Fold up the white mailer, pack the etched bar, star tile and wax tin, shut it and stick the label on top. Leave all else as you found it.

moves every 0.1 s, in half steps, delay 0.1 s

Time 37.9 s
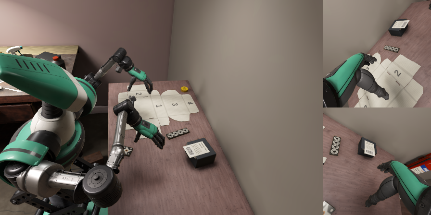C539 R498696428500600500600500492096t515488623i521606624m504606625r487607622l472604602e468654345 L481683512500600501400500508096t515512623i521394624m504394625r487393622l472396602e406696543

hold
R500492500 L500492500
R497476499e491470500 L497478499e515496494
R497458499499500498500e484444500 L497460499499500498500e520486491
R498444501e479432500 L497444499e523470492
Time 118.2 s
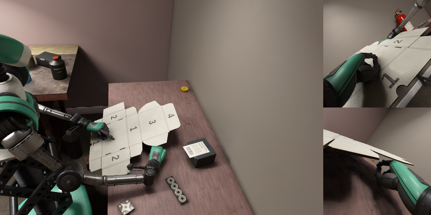C539 R509739452515572568515430570000t532578594i529610621m505540564r490538558l478537555e422705385 L438748475565573479430568523000t533422594i529390622m505460564r490462559l478463555e312720518

Li499501500
R502502499
hold
hold
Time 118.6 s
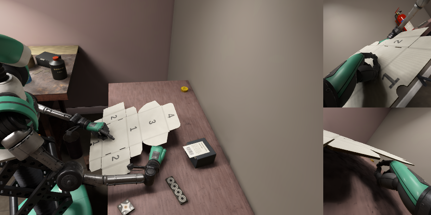C539 R509739452515572568515430570000t532578594i529610621m505540564r490538558l478537555e422705386 L438748475565573479430568523000t533422594i529389621m505460564r490462559l478463555e312720518

R503502501
R504502500 Lt500506506i499502500
hold
hold
Li499503501
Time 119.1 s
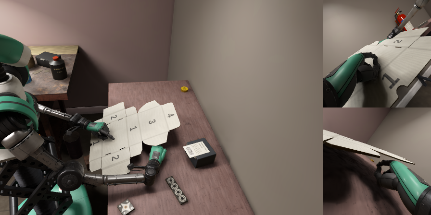C539 R509739452515572568515430570000t532578594i529610621m505540564r490538558l478537555e423705386 L438748475564573479430568523000t533422595i529389621m505460564r490462559l478463555e312720518

Lt500506505
L503514501503500505500
L503516501503500510500i499504502
L502514504507498517500
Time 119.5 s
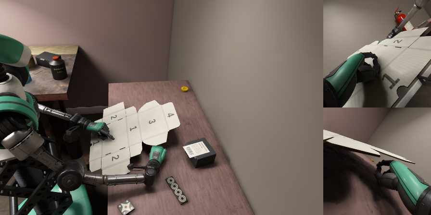C539 R509739452515572568515430570000t532578594i529610621m505540564r490538558l478537555e423705386 L438748475564574479430567523000t533422594i529389620m505460564r490462559l478463555e312719519

L504512507510498527500
L505510509514500534500
L506510511515500540500t500506506
R503502501 L507512512516500542500t499505506
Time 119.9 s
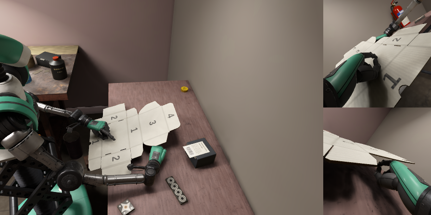C539 R509739452515572568515430570000t532578594i529610621m505540564r490538558l478537555e423705386 L438747476551584483420554527000t533424595i529388620m505460564r490462559l478463555e314720519

L508512511516500542500i498506503
L510516510515500540500t499502503
L509520509513498536500i496508504
L507524508511498528500
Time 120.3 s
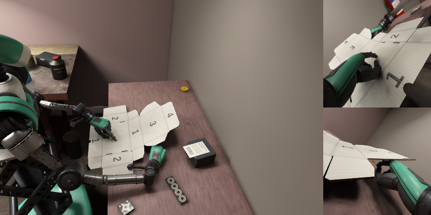C539 R509740452515572568515430570000t532578594i529610621m505540564r490538558l478537555e423705387 L438745478532594489411534530000t533426598i531385619m505460564r490462559l478463555e323719521

L504526507509498520500t499500500i495512505
R503500501500500500500 L503528505t499499499i495513505
R503500501 Li495514505
Lt499499499i495515505
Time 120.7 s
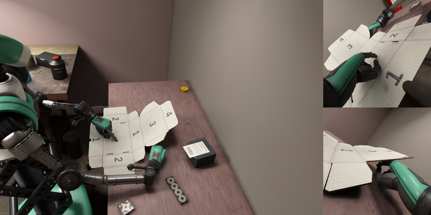C539 R509739452515571568515430570000t532578594i529610621m505540564r490538558l478537555e423705387 L438745478526596490409528531000t532424597i530385619m505460564r490462559l478463555e327719521

L501530506t500499499i495515505
Lt500498498i495516505
hold
Lt501499498
Ri499500500
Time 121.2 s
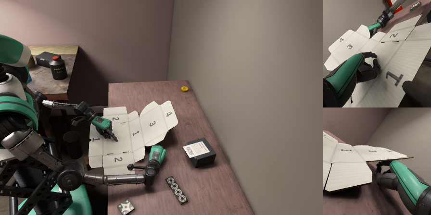C539 R509739452515571568515430570000t532578594i529610621m505540564r490538558l478537555e423705387 L439746478527596490409529531000t532422594i530386619m505460564r490462559l478463555e327719521

Li494517506
R503500501502498499500 Li494518506
R504494503506496499500 L499530507
R503484505515494499500 Li494519506
R497470506523490497500i501501500 Li495520506
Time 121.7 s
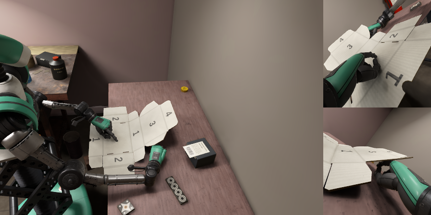C539 R509738452514569571513428568000t532578594i528610622m505540564r490538558l478537555e423704387 L438746478527596490409529531000t533422594i529385619m505460564r490462559l478463555e327719521

R483458502523484497500 Li495521506
R467448498517480498500
R452446492509478500500i501501499 Li495521506
R441448487500478500500i501502499e468516454 Li494522506
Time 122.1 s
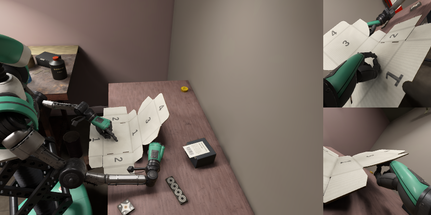C539 R504729453507558581504419558000t532578594i528610622m505540564r490538558l478537555e424704389 L439745477527596490409529531000t533422594i529386619m505460564r490462559l478463555e327719521

R432454480491480500500i501502499e465514439
R426464476481480499500i501501499e462508430 Li494522507
R425474475474482498500 Li495523507
R430480476470484498500
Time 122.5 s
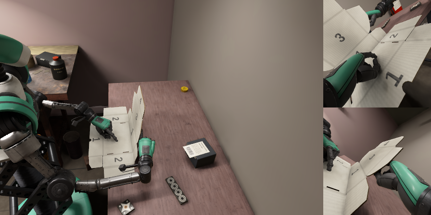C539 R488721448496565576495424565000t532578594i529610621m505540564r490538558l478537555e417707377 L439745477527596490409529531000t533422594i529387620m505460564r490462559l478463555e327719521

R436488478465486498500 Li495525507
R444494480463488495500i500499501 Li494526507
R450498484463492495500
R456502485461494496500t501500499
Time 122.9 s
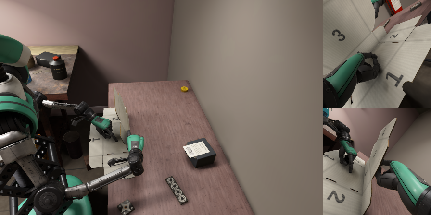C539 R475719443492582556487443581000t532578595i529610621m505540564r490538558l478537555e412704363 L439745477527596490409529531000t533422594i529387620m505460564r490462559l478463555e327719521

R459508488460496494500
R464514492460496494500 Li495526506
R472522495463498495500t501500500i500499500
R485528497468500495500i500499500 Li495527506
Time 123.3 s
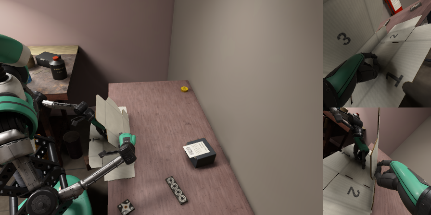C539 R466721440495595531483468593000t533578594i529611621m505540564r490538558l478537555e411698354 L439745477527596490409529531000t533422594i529388621m505460564r490462559l478463555e327719521

R502534499478500496500t500500501
R519538501487498498500i500498501 Li495527506
R529538503 Li495528506
R530534502i500497501
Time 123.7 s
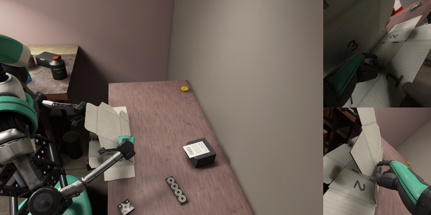C539 R467728438497598518483482597000t533578595i528613620m505540564r490538558l478537555e413695354 L439745477528596490409529531000t533422594i529388621m505460564r490462559l478463555e327719520

R523528501i500495502 Li494528506
R516520500500500500500i500494502 Li494529505
R515518499505502502500
R519516497514504501500i500492503
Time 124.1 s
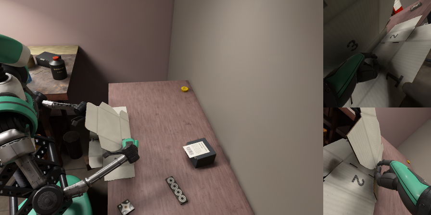C539 R471732438496598520483480596000t533578595i528614620m505540564r490538558l478537555e415697357 L439745477528596490409529531000t533422594i529389621m505460564r490462559l478463555e327719520

R523518492524506503500i501492503 Li495529506
R526520493534506504500
R528518494537508505500
R527518495536510503500i500502499 Li494530506
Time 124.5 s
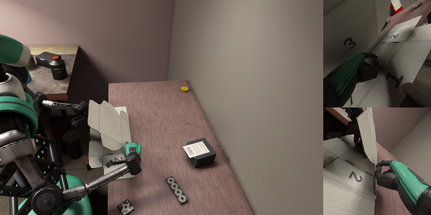C539 R475734438495592538487461591000t533579594i529605623m505540564r490538558l478537555e412701359 L439745477528596490409529531000t533422594i529389621m505460564r490462559l478463555e327719520

R527514490530512502500t500499501i500504499
R524512482522516502500i500504499
R522506474510518501500
R519500464498518501500
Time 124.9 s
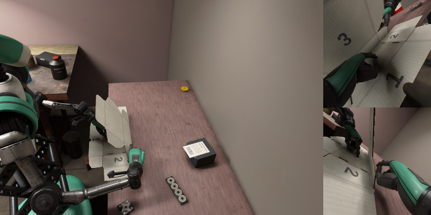C539 R480736436497583555496445583000t532579594i529609622m505540564r490538558l478537555e408706362 L439745477528596490409529531000t533422594i529389621m505460564r490462559l478463555e327719520

R516496457489518501500t500498502e484484463 Li494531506
R515494456485518501500e486478458
R512492459480516502500
R511490467476516502500
